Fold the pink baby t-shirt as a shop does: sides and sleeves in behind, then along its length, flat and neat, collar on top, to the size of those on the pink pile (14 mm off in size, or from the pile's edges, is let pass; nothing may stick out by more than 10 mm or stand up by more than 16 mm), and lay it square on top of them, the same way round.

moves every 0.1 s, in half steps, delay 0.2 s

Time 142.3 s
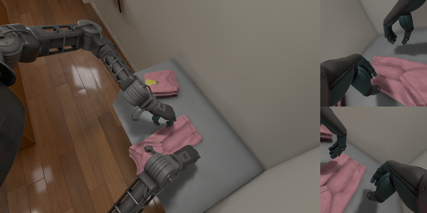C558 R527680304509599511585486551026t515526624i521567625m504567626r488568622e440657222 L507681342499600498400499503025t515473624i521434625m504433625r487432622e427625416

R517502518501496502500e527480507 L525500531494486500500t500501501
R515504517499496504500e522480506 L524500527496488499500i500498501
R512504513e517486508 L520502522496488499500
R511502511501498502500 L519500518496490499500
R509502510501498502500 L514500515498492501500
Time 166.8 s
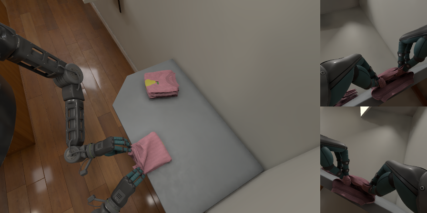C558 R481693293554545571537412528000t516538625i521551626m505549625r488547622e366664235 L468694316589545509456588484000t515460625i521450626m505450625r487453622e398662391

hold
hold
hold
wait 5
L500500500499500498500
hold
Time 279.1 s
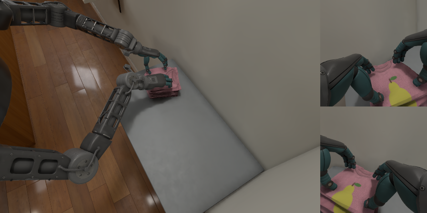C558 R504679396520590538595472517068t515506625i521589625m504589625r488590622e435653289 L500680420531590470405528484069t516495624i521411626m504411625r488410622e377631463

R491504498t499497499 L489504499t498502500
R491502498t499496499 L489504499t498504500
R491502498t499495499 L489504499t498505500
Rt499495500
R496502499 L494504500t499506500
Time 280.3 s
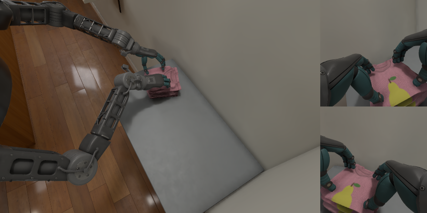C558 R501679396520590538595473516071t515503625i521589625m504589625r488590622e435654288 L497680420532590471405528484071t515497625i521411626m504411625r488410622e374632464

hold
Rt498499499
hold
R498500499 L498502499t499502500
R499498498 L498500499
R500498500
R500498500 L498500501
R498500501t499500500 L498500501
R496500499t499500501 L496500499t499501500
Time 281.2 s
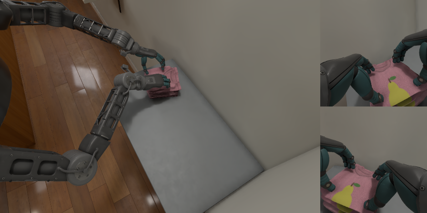C558 R501679395520590538595473516071t515503624i521589625m504589625r488590622e435654288 L497680420531590471405528484071t515497624i521411626m504411625r488410622e374632464

L495500497
R496500499 L493500498t499500500
R494500500 L494500500t500499500
hold
R496502499 L496500499t501499500
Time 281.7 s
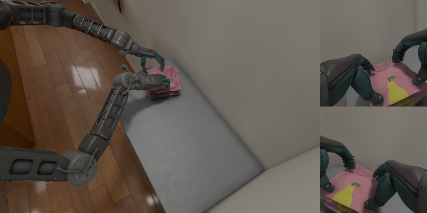C558 R501679395520590538595472516070t514504625i521589625m504589625r488590622e434654288 L496680420532590471405528484072t514498624i521411626m504411625r488410622e373632464

Rt501500500 Lt501499500
hold
hold
hold
R499498498t500503499i500494500m500495500r500496500 Lt500495500i500503500m500505500r500505500
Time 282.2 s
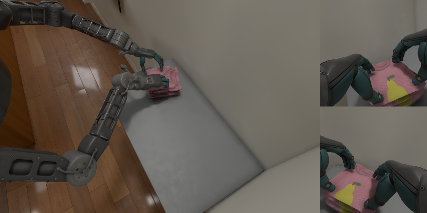C558 R500679395520590538595472516070t515504625i521589625m504589625r488590622e434655288 L495680420532590471405528484070t515496624i521411626m504411625r488410622e373632464

R498496499501500498500t500510500i500487500m500488500r500488500 L498496501499500498500t500487500i500510500m500512500r500512500
R496494499t500511500i500487500m500488500r500488500 L496494499i500510500m500512500r500512500
R492492500501500496500t500512500i500488500m500488500r500488500 L493492498501500496500t500489500i500511500m500512500r500512500
R492486500502500493500t500510500i500495500m500495500r500490500 L491488498500500492500t500490500i500512500r500510500e487498506
R490486501504500491500t500509500i500495500m500495500r500495500 L489486499499500490500t500492500i500506500m500505500r500505500
R485488500504500491500t500501500i500498500m500498500r500493500 L485488498499502490500t500498500i500505500m500504500r500504500
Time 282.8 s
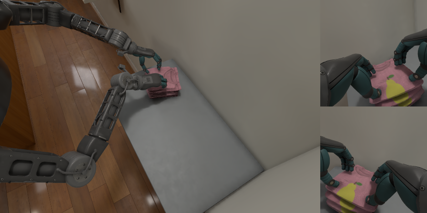C558 R499677395522589539594470516042t515517625i521573625m504574625r488576622e433655287 L494678419534589471406530484043t515482624i521423626m504426625r488425622e371632465

R483490498503498489500t501510498i500491499m500494499r500493500 L484492496501500489500m499500500r500504500
R483494498503500487500t500504499i500498500m500499500r500495500 L482496494501500487500t500495499i500507499m500502500r500507500
R481498499502500485500t501514497i500494499m500496499e491508488 L480500495502500485500t500498500i500501500m500501500r500499500
R479504497502500485500t500497501i500503501m500500501r500504500 L479502497502500485500t501494499i500503499m500502500r500498500
R478504495502500485500 L478504495502500485500t500501500i500498500
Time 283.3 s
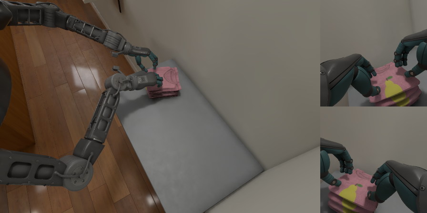C558 R496674395530586541591461516026t515527623i521566625m504569625r488566622e431657285 L491676419542586471409539484032t515477624i521431626m504429625r488433622e365634466

R478504495502500485500 L478504495502500485500r500499500
R477504498502500485500i500501500 L478504495502500485500
R479504497504500484500m500500499 L478506495502500485500
R479506497505500486500 L480506495502500485500
R480506495502500485500 L480506495502500485500
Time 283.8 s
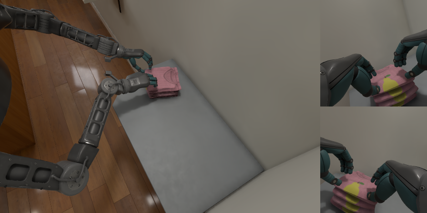C558 R490675394543580543584447514030t515524624i521569626m504569626r488570622e427660281 L485676418555579473416553485029t515475624i521431625m504431625r487430622e356641463

R482508496502500485500 L482506496504500484500
R485508498502500485500 L485508498504500484500
R487508497502500485500 L487508497502500485500
R491508498502500485500 L491508498502500485500
R493508498502500485500 L494510500502500485500
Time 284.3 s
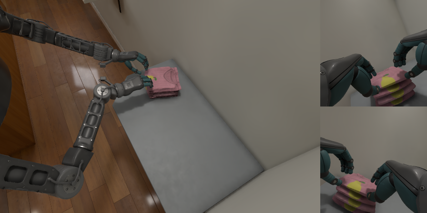C558 R485676393553572545576436513030t515524624i521569626m504569625r488570622e422663279 L481677417565571475425564487029t515475624i521431625m504431625r487430622e346650455

R496510499502500485500 L496512499502500485500
R496514499503500487500 L496514499503500487500
R498516501503500487500 L498516499503500487500
R498516501503500489500 L500514500501500489500
R498512501502498491500 L500516500502500491500
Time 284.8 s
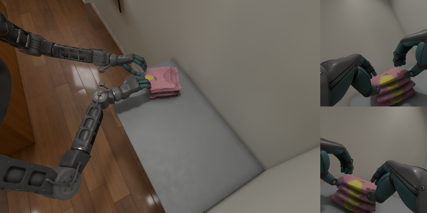C558 R484679393562563547567426511030t515524624i521569626m504569625r488570622e419664278 L479680417574563476433574489029t515475624i521431625m504431625r487430622e340660442

R498512501500498492500 L498512501502500491500
R500510500500500494500 L498512499500500494500
R500510500501500496500 L500508500501500496500
R500506500501500496500 L501506502501500496500
hold
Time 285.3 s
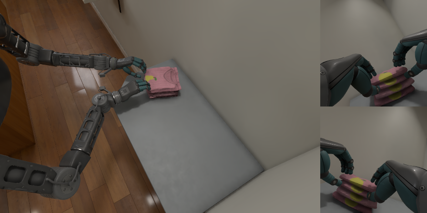C558 R484682393566558548561421511030t515524624i521569626m504569625r488570622e419665278 L479683416579557477439579490029t515476624i521431625m504431625r487430622e338666431

L499502498
R500502500
hold
R500500500
hold
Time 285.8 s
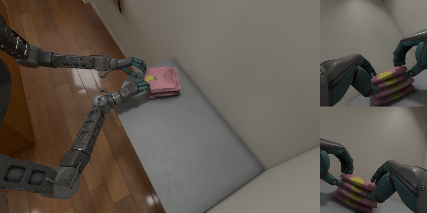C558 R484683393567556548559420511030t515524624i521569626m504569625r488570622e418665278 L479684417579556477441580490029t515476624i521431625m504431625r487430622e338667429

R502500499
L502500501
R504500501501500498500 L506500500499500498500
R507500502 L508500500
R509498502501500498500 L509500502501500498500
R511498501 L511500503501500498500
R511500501499500496500 L511498503
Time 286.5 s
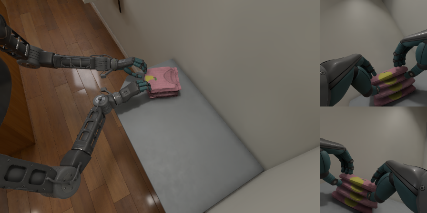C558 R485683393568555548559420510030t515524624i521569626m504569625r488570622e419665279 L480684417580555477441580490029t515476624i521431625m504431625r487430622e339667428

R511500501 L511498501499500498500e510506485
R511498503501500498500 L511500501501500496500e510508483
R511498501501500498500 L511500501e511506487
R511496501 L511496503e511502495
R509494502501500498500 L511494503499500498500t500500501e511502495
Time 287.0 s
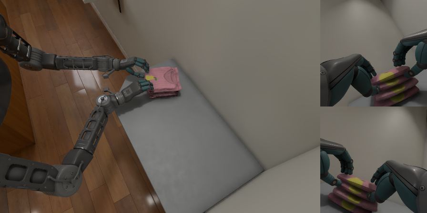C558 R488682394569553549556418510030t515524624i521569626m504569625r488570622e420664280 L483684417582553477444582491029t515476624i521431625m504431625r487430622e342668425

R509492502501500496500 L511494501499500496500e509502495
R506492500 L508492500
R505492503499500498500 L506492500501500498500
R507494502501500498500 L504492501501500496500
R509498502501500496500 L506496500
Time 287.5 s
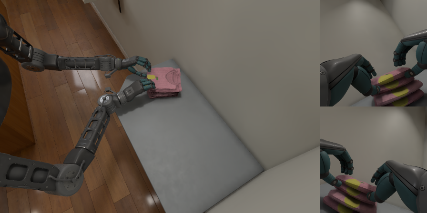C558 R490680394571552549554417510030t515524624i521569626m504569625r488570622e421663280 L486682418583552477445583490030t515476625i521431625m504431625r487430622e344669424

R508500500 L509500502501500498500
R506500500 L509500502
R507500502 L509500502t500500499
R506500500 L506500500
L504500501499500498500
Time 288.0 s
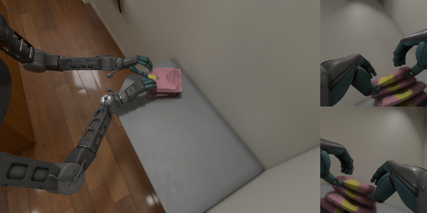C558 R492680394572550549553415509030t515524624i521569626m504569625r488570622e422663281 L488681418584550478447585491029t515475625i521431625m504431625r487430622e346669423

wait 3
Rt499500500
hold
hold
R502500501 L500500500499500502500
R502500501499500504500e506496500 L502500499499500504500
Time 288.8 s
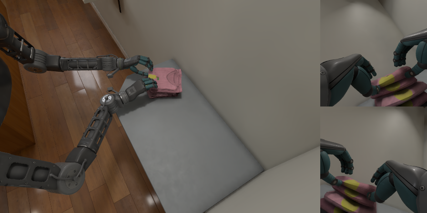C558 R493680394572550549553415509030t515524624i521569626m504569625r488570622e423663281 L489681418584549478448585491029t515475624i521431625m504431625r487430622e347669423

R502500501498500509500 L504498501498500509500
R504498501497500513500t500499500 L506496500497500513500
R506498500496500518500 L507496502497500519500
R506498500496500524500 L507498502498500523500
R507498502497500526500 L507498502496500524500
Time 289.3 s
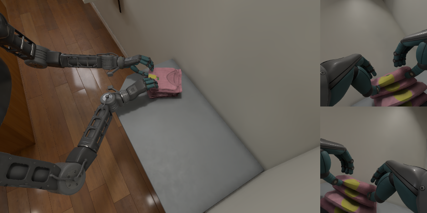C558 R493680395568556548559420510030t515524624i521569626m504569625r488570622e423662281 L489681418580555477441580490029t515475624i521431625m504431625r487430622e347667428

R507498502496500524500 L506498500496500524500
R506500500496500524500 L506498500497500526500
R506500500496500524500 L507500502497500526500
R507500502497500526500 L507500504497500526500
R506500500495500526500 L505500503495500526500
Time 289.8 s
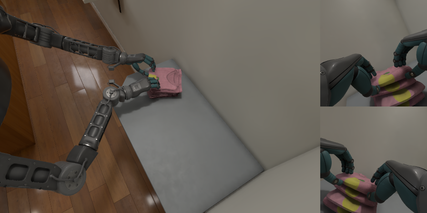C558 R495680395553571546575435513030t515524624i521569626m504569625r488570622e424662281 L490681418566571475425565487029t515475624i521431625m504431625r487430622e353654451

R506500500494500524500e520486507 L505500503495500526500
R506502500496500524500 L506502500496500524500
R506504500496500524500 L506502500498500523500
R504502499495500522500 L504502501497500521500
R504502501496500518500 L505500503496500518500
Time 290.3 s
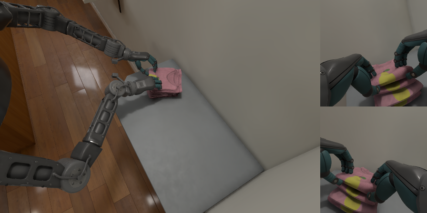C558 R495681395536583543588454515030t515524624i521569626m504569625r488570622e428659283 L491682419548583472412546484029t515475624i521431625m504431625r487430622e364637464

R504502501497500513500 L504502499495500514500
R502502499498500509500 L501502498498502509500
R500502500500502506500 L499502498500502506500
R500502500 L500500500
R500500500 Lm500499500
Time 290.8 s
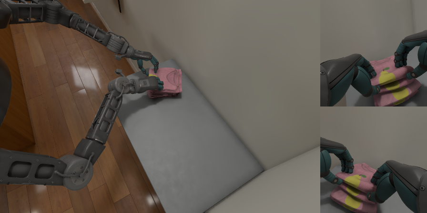C558 R496682395524588541593467516030t515524624i521569626m504569625r488570622e431657285 L492683419537588470407534484029t515475624i521431625m504431625r487430622e370629467

hold
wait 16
Rt500505500i500495500m500496500r500495500 Lt500497500i500504500m500504500r500505500
Ri500494500 Lm500505500
Rt500501500i500494500m500496500r500494500 Li500505500r500505500
R500500500499500498500t500499500i500494500m500496501r500494500 Lt500497500i500505500m500505500r500505500
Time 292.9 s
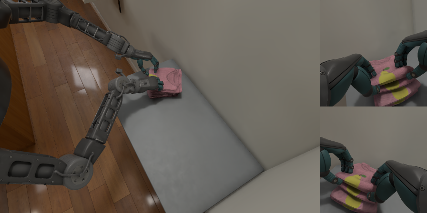C558 R496682395524588541593467516029t515525624i521568626m504568625r488569622e431657285 L492683419536588470407533484028t515475624i521432625m504431625r487431622e371628467

Ri500494500m500496501r500494500 L500502500499500498500i500505500m500505500r500505500
R500502500501500498500i500494500m500495500r500494500 Lt500497501i500505500m500505500r500506500
R498502501501500498500i500494500m500494500r500494499 L498502499501500498500t500497501i500505500m500506500r500506500
Ri500493500m500494500r500494499 L498500499501500498500t500496500i500505500m500506499r500506500
R498502499499500498500i500493499m500494499r500494499 L498502499501500498500t500494500i500506500m500506500r500507499
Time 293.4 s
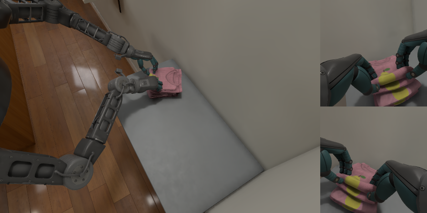C558 R496681395525588541593466516021t515524625i521558626m504562626r488560622e431657285 L492683419537588470407534484017t515471624i521440625m504438626r487439622e371629467

R498500499501500496500i500492499m500493499r500495500 L496502499499498496500t500493500i500506500m500506500r500507499
R498500499501500496500i500494498m500493499r500495500 L496500499499498496500i500506499m500506499r500507499
R496500499501500496500r500495500 L496500499501500496500t499492499i500507499m500508499r500506500
R498498499501500496500m500494499r500495500 Lt499491499i500507499m501508499r501506499
R498498499501500496500m500494500r500496500 L496500499499500496500t499495499m501508499
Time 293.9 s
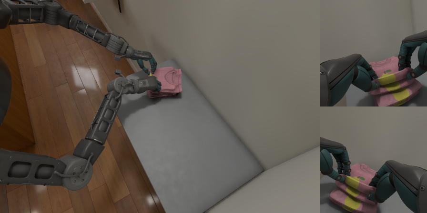C558 R496681395528587541592463516013t515524625i521549625m504554626r487552622e430658285 L492682419540587470409537484006t516466626i521446626m503443627r487447622e369630466

Rt500509499i499500500m500498499 L496500499499500496500t500490497m501505497
R496500499499500498500t501515497i499496499m500497498 L496502499501500498500t500483495i499508497m500506496
R498500499499500498500t501520496i499493498m500496497 Lt501477493i499510496m500507496
Rt501517495i500491496m501494497 L499500498499500498500t501476493
Rt501516495
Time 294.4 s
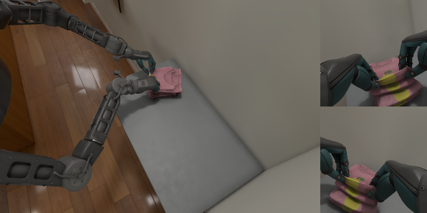C558 R496681395531586541590460516007t515528624i520549625m504551626r487547622e429658284 L491682419543586471410540484003t516467626i521450626m504448626r488452622e367632466

Rt501516495i499490496m501493497 Li498511496m501507497
Lr500501500
Ri498490496 Lt501476492
R498500501t501517496i498490496m500493497
hold
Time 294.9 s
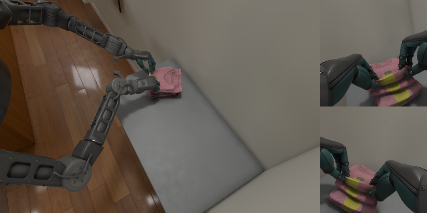C558 R496681395531586541590460516004t516530624i522549625m504551626r487547622e429658284 L491682419544585471410541484002t516465626i522449626m503448626r488452622e367632466

Rt501517495
R499498498t501518495m501492497 L498498499
R498496499 L496496499
R498496499 L496494499
R496496501 L496496501
R496498501 L496498501
R494498500 L494498500
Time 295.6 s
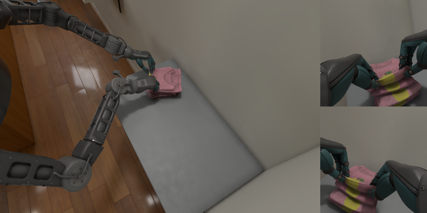C558 R495680395531586541590460516004t515530625i520549625m504550627r487547622e429658284 L491681419544585471410541484001t516465626i522449626m503449626r488452622e367632466

R494500500 L491500498
R494500500e503500495 L490500501
R492500500e503500495 L490500501
R492500500 L492500500
R492500500 L491500498
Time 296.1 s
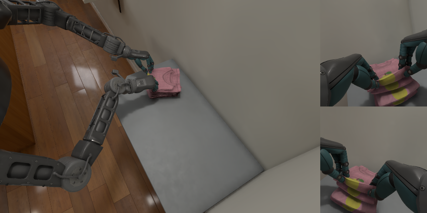C558 R494680395531586541590460515004t515530625i520549625m504550627r487547622e429659284 L489681419544585471410541484001t516465626i522449626m503449626r488452622e365632467

R494500500 L494500500
R496500499 L496500501
hold
hold
hold
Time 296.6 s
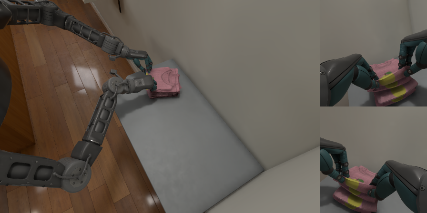C558 R492679395531586541590460516004t515530625i520549625m504550627r487547622e429659283 L487681419544585471410541484001t516465626i522449626m503449626r488453622e364632467

R498502501 L498502499t501477493
R496502499t501511497i501498499m500501498r499507501 L496502499501500502500t500486495i499504498m500500498r499494501
R493504498t500499499i501513502m500513500r499516501 L494504500t500503498i500489501m500487499r499484501
R493504498t500490500i501523501m500521499r500524500 L494504500t499516498i499481500m501481500r499473502
R493504498t500488499i500524500m500517499r500518500 L491504498t499518499i499479499m501485499r500482499
R494502500501500502500i500517498m500512498r501508499 L491502498m501488500r501492498
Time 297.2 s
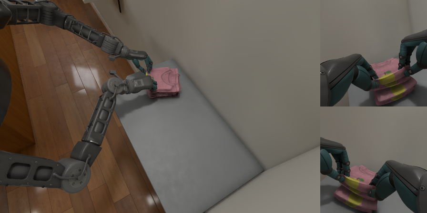C558 R491680395531586541590460516011t515530625i521553626m504558627r486558623e428659283 L486681419543585471410540484008t516465625i522443626m503441626r487442623e363632467

R494502500i500508498m500506499r501506499 L494502500501500502500t500505499i500494499r501496498e499492504
R492502500t500499500 L494502500t501501500m500496500e502490506
R491502498 L494502500499500502500e499494502
R491504498 L491504498e496500501
R493504498499500502500i500499500 L493504498t500499500e496500501
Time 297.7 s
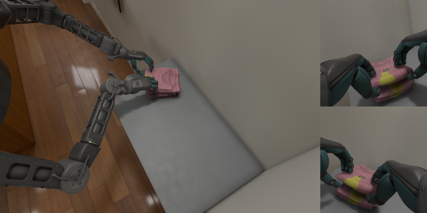C558 R490681394530586542591461515041t515519624i521575625m504574625r488574621e427660283 L485682418543586471410540484040t515481624i521426625m504426626r488426621e362631468

R494504500 L493504498
R494500500 L494504500
R491504498 L492504500501500502500
R493504498501500502500 L492502500
R494502500 L494502500
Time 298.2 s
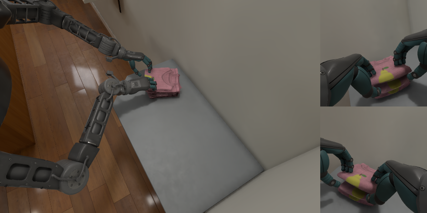C558 R487681394529586541591462516040t515519624i521574625m504574625r488575621e427660282 L482683418542586471409539484040t515481624i521426625m504425625r488425621e361631468

hold
R498502499 L498502499
hold
hold
hold
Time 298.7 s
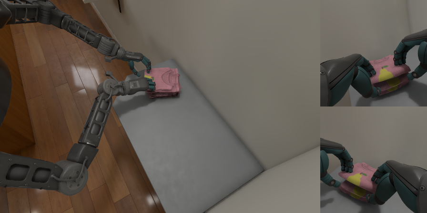C558 R486682394529586541591462516040t515519624i521574625m504574625r488575621e426661282 L481683418541586471409538484040t515481624i521426625m504425625r488425621e360631469

R500496500 L500496500
R500492500 L500492500
R500486500 L500486500
R500480500 L500480500
R501472502 L500474500
R501468502 L500468500
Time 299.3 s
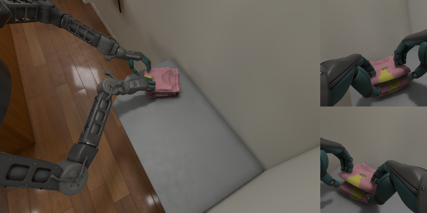C558 R486680393529587541591462516040t515519624i521574625m504574625r488575621e426661282 L481681418541586471409538484040t515481624i521426625m504425625r488425621e360630469

R498466501e515490500 L500464500
R500464500 L502462499
R504466499499500502500 L502466501499500502500
R506468498499500504500 L505468503499500504500
R512470497498500509500 L510468508498500509500
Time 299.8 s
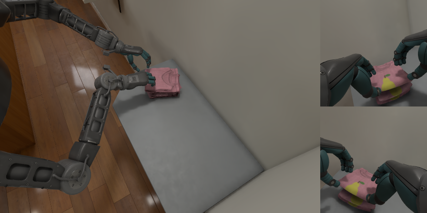C558 R486671393529587541591462516040t515519624i521574625m504574625r488575621e429659282 L481673418541586471409538484040t515481624i521426625m504425625r488425621e360626471

R519470495497500513500 L518470512497500513500
R529472492496500518500 L527472516497500519500
R535474491496500524500 L531474516496500524500
R541476489495500528500 L537474521495500526500
R544478488495500528500e544458511 L539476523495500528500
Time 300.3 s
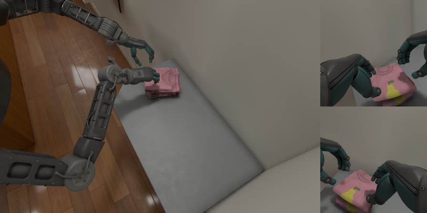C558 R490664392518590539595474516040t515519624i521574625m504574625r488575621e433656284 L485665421530590469405526483040t515481624i521426625m504425625r488425621e365619473

R544484488495500528500e551450503 L539480523496500530500
R541486485495500528500e541456508 L536484519495500528500
R534490489496500524500e526470514 L531492516496500524500
R525494493497500519500 L523494515497500519500e539488483
R517498495497500513500 L515496510497500513500e528488488
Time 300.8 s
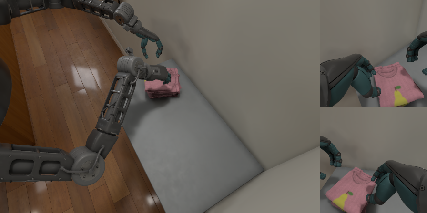C558 R501659389494593535599500517040t515519624i521574625m504574625r488575621e444645287 L494660426506593465401500483040t515481624i521426625m504425625r488425621e379612470

R511498495498500509500 L510496506498500507500
R505500497
hold
hold
hold
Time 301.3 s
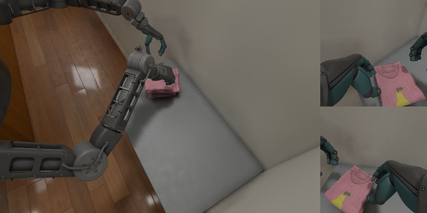C558 R504659388485593534598509517040t515519624i521574625m504574625r488575621e446642290 L497659428498593463402492484040t515481624i521426625m504425625r488425621e386610467

R501502502501500498500 L504502499
R503502503500502494500 L506504498501500496500
R505504505502502491500 L509504495502502491500
R508506506501502487500 L511506495503502487500
R510510508502504483500 L517508493502504483500
R513512509503504479500 L521512492501504479500
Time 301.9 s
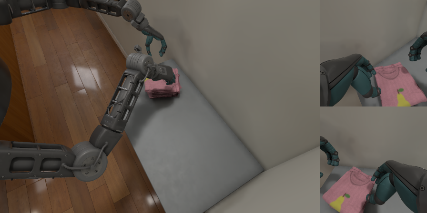C558 R505659388489593534599505516040t515519624i521574625m504574625r488575621e446642290 L498660427501593463401495484040t515481624i521426625m504425625r488425621e386611467

R515516510504506476500 L525516491502504477500
R518516514503506472500 L528518488503506472500
R519516516503506472500 L528518488505506472500
R518518514503506472500 L527518491503506472500
R516520512503506474500 L525520491503504474500
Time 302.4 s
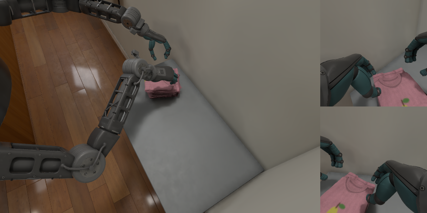C558 R509662391509593536598485512040t515519624i521574625m504574625r488575621e444645289 L504663425518592465402514488040t515481624i521426625m504425625r488425621e385615466

R515520510502504477500 L523520492502504477500
R513518509503504481500 L520518490501504481500
R512518507502504485500 L517520495502504483500
R508518508501502487500 L514520496503502487500
R505520505502502491500 L510520497502500491500
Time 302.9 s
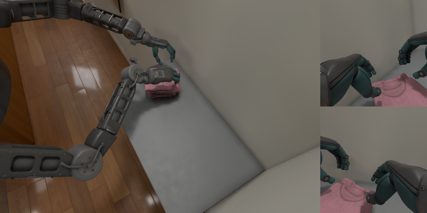C558 R514667394531587538593464507040t515519624i521574625m504574625r488575621e440648291 L512668423536587466407536493040t515481624i521426625m504425625r488425621e386621463

R502518501501500496500 L506518498
R502520499499500498500e501500498 L504520499
R502520499 L502522499
R502522499 L502522499
R500524500 L501522502
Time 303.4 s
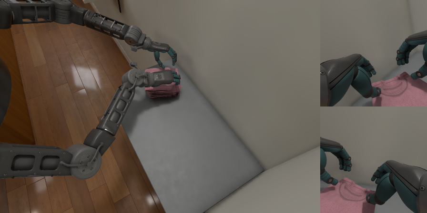C558 R516672395537585538590458506040t515519624i521574625m504574625r488575621e439650292 L514673422542585467409542494040t515481624i521426625m504425625r488425621e387625461

R500522500 L501522502
R502518499 L500520500
R502516499 L500518500
R500514500 L500514500
R501508502 L502508499
